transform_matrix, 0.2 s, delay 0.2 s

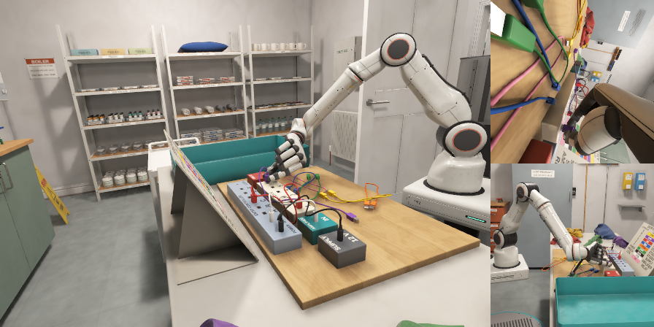R 591 -355 83, 90 -16 -41, 21 97 8, 0, tips 21 53 176, 23 82 177, 9 64 89, -14 61 80, -31 60 73. Base. Camera 1134 312 388, -53 -80 -29, -82 57 -6
matrix: -0.389 0.215 0.896 0.591 0.161 0.973 -0.164 -0.355 -0.907 0.081 -0.413 0.083; gripper: 0.000; thumb: 0.021 0.053 0.176; index: 0.023 0.082 0.177; middle: 0.009 0.064 0.089; ring: -0.014 0.061 0.080; little: -0.031 0.060 0.073
base: 0.000 0.000 0.000

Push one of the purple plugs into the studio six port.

matrix: -0.391 0.216 0.895 0.591 0.165 0.973 -0.162 -0.355 -0.906 0.084 -0.416 0.065; thumb: 0.026 0.088 0.160; index: 0.030 0.048 0.161; middle: 0.009 0.064 0.090; ring: -0.014 0.060 0.080; little: -0.031 0.059 0.073
